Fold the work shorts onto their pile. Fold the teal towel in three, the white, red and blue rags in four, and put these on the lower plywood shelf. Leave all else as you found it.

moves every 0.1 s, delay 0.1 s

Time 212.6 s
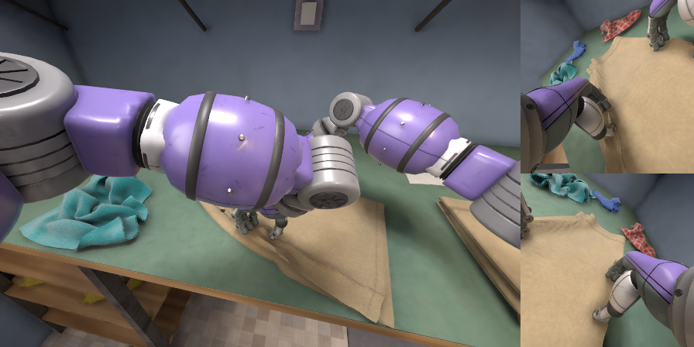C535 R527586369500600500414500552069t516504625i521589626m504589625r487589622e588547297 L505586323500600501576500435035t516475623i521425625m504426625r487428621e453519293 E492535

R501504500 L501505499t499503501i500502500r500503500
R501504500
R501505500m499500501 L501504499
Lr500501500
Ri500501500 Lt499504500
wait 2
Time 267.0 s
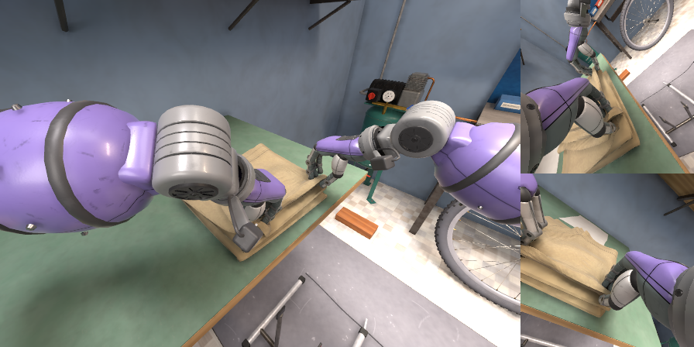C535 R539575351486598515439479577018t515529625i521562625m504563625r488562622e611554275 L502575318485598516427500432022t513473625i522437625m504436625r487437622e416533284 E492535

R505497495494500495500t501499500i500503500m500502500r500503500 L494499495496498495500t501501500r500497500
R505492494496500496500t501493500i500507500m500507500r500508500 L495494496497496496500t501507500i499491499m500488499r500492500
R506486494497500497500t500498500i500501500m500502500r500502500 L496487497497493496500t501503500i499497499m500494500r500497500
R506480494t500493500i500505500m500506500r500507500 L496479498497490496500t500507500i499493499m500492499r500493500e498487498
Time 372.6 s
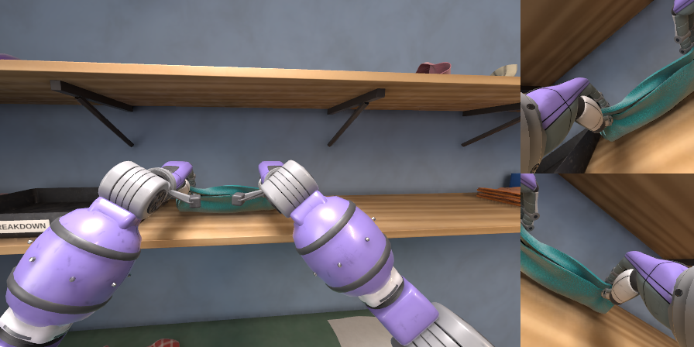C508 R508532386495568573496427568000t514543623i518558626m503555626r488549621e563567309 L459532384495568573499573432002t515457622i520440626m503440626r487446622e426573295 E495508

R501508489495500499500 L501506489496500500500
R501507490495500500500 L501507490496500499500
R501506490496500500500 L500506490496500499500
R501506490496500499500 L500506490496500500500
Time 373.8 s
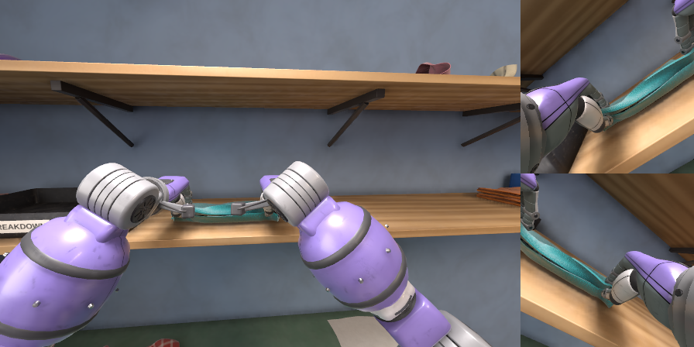C508 R509541373496580560495440580000t515543623i518558626m503555626r488549621e564570308 L460541371496580560499560420002t515458622i520440625m503441626r487446622e424575294 E495508

R500503496 L500503496
L500500499499500500500
L500500500
hold
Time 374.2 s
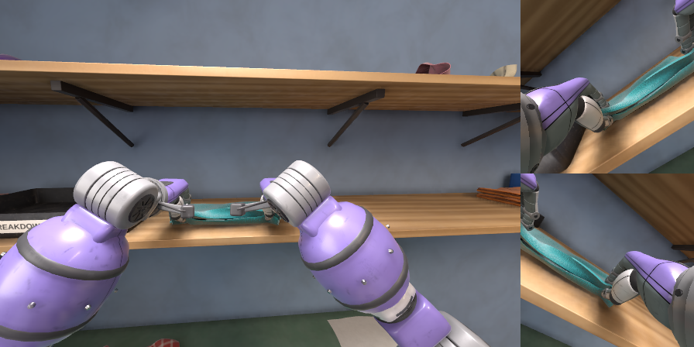C508 R509542372496582558495442581000t515543623i518558626m503555626r488549621e564570308 L460542369496582557500557418002t515457623i520440625m503440626r487446622e424575294 E495508

Rt504526487 Lt504477489i500518493
R500500499498500500500t503519491i501483493m502492496r499502501 L500500499498500500500t503479491i500517494m501509496
R500499499495500500500t501505498i502492497m502498498r499506501 L501500499495500499500t503481491i500516494m501508496
R500499499494500500500t500494501i502499499m501502499r500509500 L501499499494500499500t502486494i499513496m501507497r500499500
R500499498494500499500t500493501r500507500 L501500499494500499500t500498499i499505498m500503498r500496500
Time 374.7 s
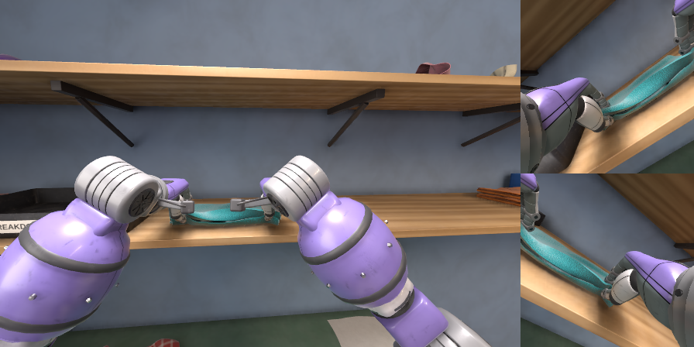C508 R509542371496585553495447585002t515541623i521559626m503557625r487554622e563568308 L460542369497585552500553415003t515458623i522440626m504440626r487446622e425573295 E495508

R500500497493500499500t499492501i500500499m501504500r500506500 L501500498494500499500t500507501i499501499m500500499r500494499
R500499497493500499500t499494501i500501499 L500500498494500500500t500508502i500499500r500494499
R501500498493501500500t500493500i500504499m501506500r500504500 L500500498493500500500t500509501i500497500m500497500r500495500
R501500498493501500500t500498500i500503500m500503500 L500500497493500499500t500507500
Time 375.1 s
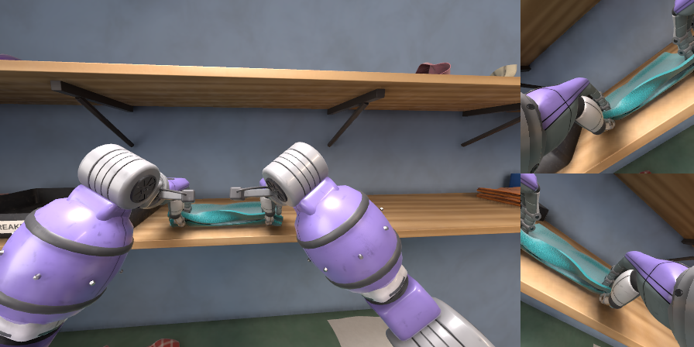C508 R510542370497589545494455589012t515533625i521559625m504560625r487560622e561566309 L460542368497589545500545411011t515466624i521440625m504440625r487440621e426571296 E495508

R500501497492500499500t500497500i500505501m500504500r500505500 L500500496492500499500t500506500i500496500m500496500r500495500
R500500496492500499500 L500500496492500499500t500501500i500498500m500498500r500497500
R500500495492500499500t500496500i500505500m500504500r500505500 L500500495492500500500t500503500i500495500m500495500r500495500
R500500493492500499500 L501500493492500500500t500502500
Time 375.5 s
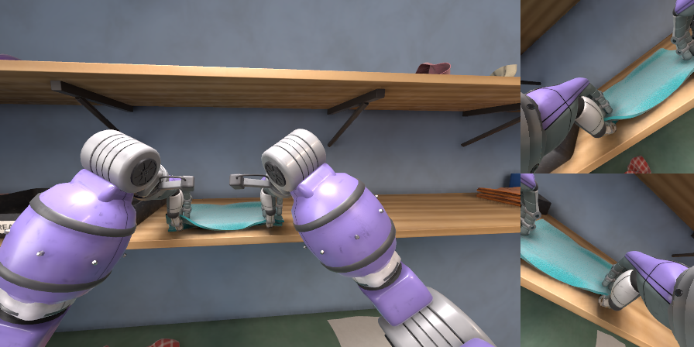C508 R510543368498594533495467594021t515529625i521565626m504565625r487565622e558562311 L460543366498594533501533406021t515472624i521436625m504435625r487435622e428566298 E495508

R501499490494500500500 L502500490494500500500m500497500
R501499487497500500500 L501500488497500499500
R501500485498500500500e504498500 L501499486498500500500e491496497
R501499485498500500500e508495500 L501499484498500500500e486492496
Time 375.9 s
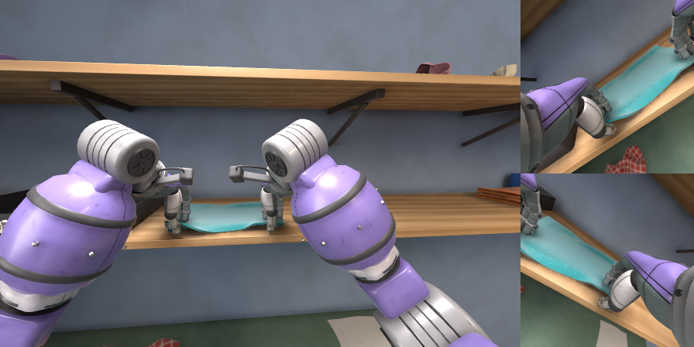C508 R510543363498596527494473596026t515526624i521567625m504567625r487567622e558560311 L461543360498596527501527404026t515474624i521432625m504432625r487433622e427564298 E495508

R501498485e509493500 L501498484e485491495
R501499485e514490500 L501499485e485492495
R502497485e517485500 L501497486499500500500e486490495
R502496486e517483499 L501496486e487489496
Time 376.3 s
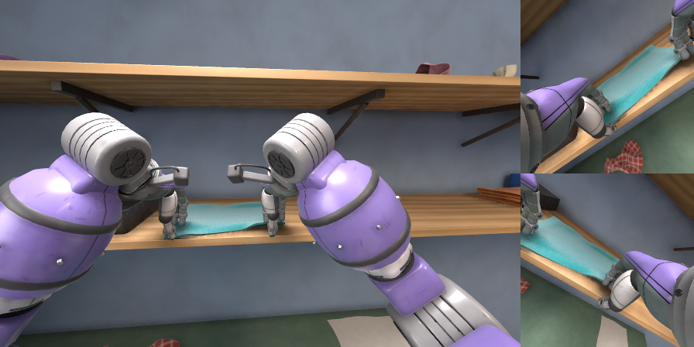C508 R510542357498596526495474596026t515526624i521567625m504567625r487567622e561558311 L461542355498596527501527404026t515474624i521432625m504432625r487432622e422561297 E495508

R501495487e515483499 L501495486e490491496
R501496487e513484498 L501496487e492493497
R501495487e512484498 L501495488e493492497
R501495489e510485498 L501495489e494492498
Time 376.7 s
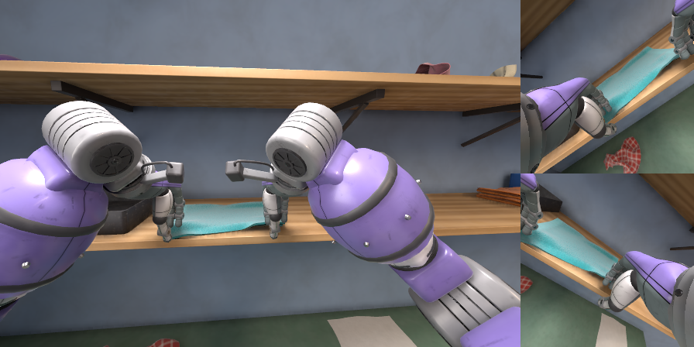C508 R511540351498596526495474596026t515526624i521567625m504567625r487567622e569549310 L461540348498597526501526403026t515474624i521432625m504432625r487432622e417557295 E495508

R501495490e508486498 L501494490e495493498
R501495491e507488498 L500495491e496494499
R501494491e506487498 L501494491e495492498
R501494492e505488498 L501494491e494490497
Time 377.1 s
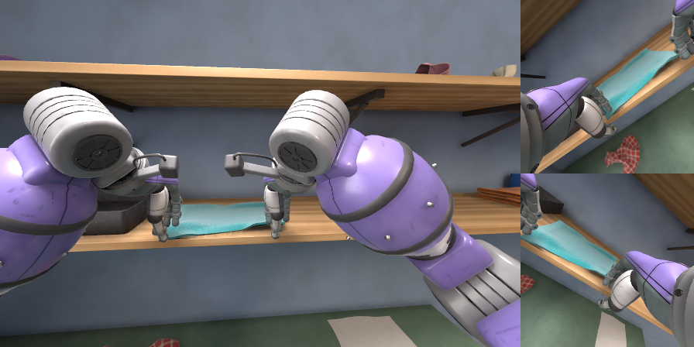C508 R511538346498596526494474596026t515526624i521567625m504567625r487567622e573544309 L462538344498597526501526403026t515474624i521432625m504432625r487432622e415553294 E495508

R501493492e504488498 L501494492e493489497
R500494493e503489498 L500494493e494489497
R500495494e503490498 L500494494e495490498
R500493494e503490498 L500493494e496490498
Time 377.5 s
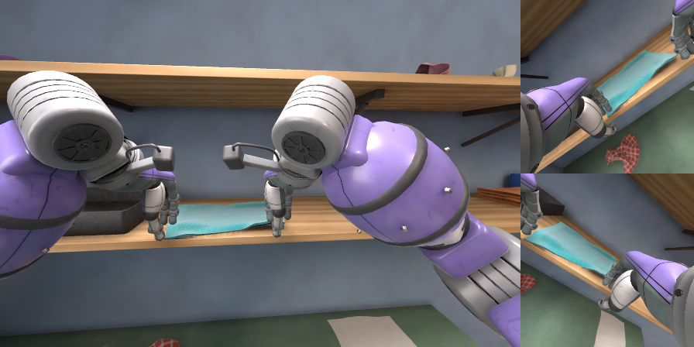C508 R511535343498596526495474596026t515526624i521567625m504567625r487567622e574539308 L462535341498597526501526403026t515474624i521432625m504432625r487432622e412549293 E495508

R501496496 Le497495498
L500498499
hold
hold
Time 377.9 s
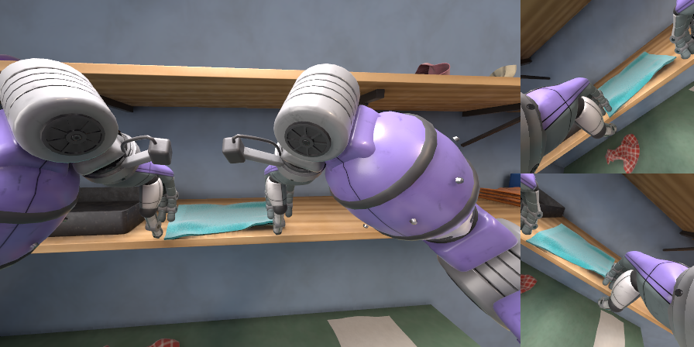C508 R511534342498596526494474596026t515526624i521567625m504567625r487567622e575537308 L462534340498597526501526403026t515474624i521432625m504432625r487432622e411547293 E495508

hold
hold
R501509496500498500500e509501497 L499509495500501500500e491503494
R503519492500496500500e518503494 L497519491500502499500e481507486
R505525490499496499500e523505492 L496525489500503499500e477509482
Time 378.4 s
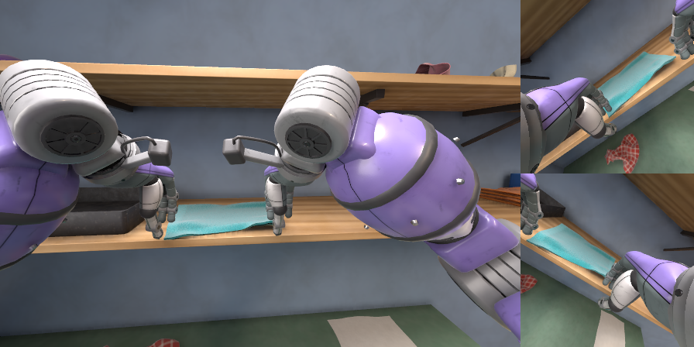C508 R512537341498596526493474596026t515526624i521567625m504567625r487567622e579538307 L462537339499597526500526403026t515474624i521432625m504432625r487432622e408549290 E495508

R505526490499496500500e523505491 L497525490500503499500e478507481
R506530493499494500500e526505488 L498529492499503499500e477505478
R506532495499493500500e525509488 L499532494499504499500e480508480
R506535496498492499500e523516489 L499535496498505500500e484515482
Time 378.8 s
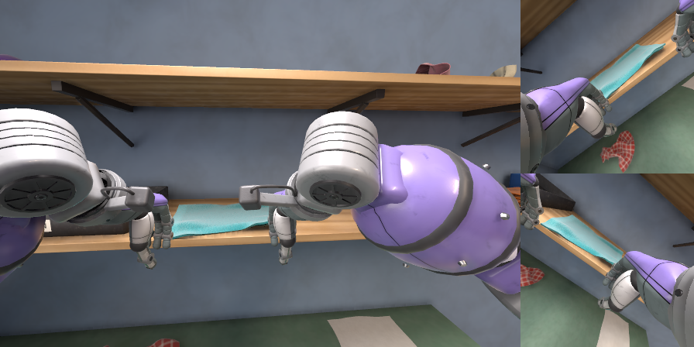C508 R514549338496597525485475596026t515526624i521567625m504567625r487567622e589541302 L461548335501597526496526403026t515474624i521432625m504432625r487432622e398552282 E495508

R506537497497491499500 L500537497497505500500
R507539499496490499500 L500539498497506500500
R507542499496490499500 L500542498496506500500
R508541499497490499500 L500542498496506500500
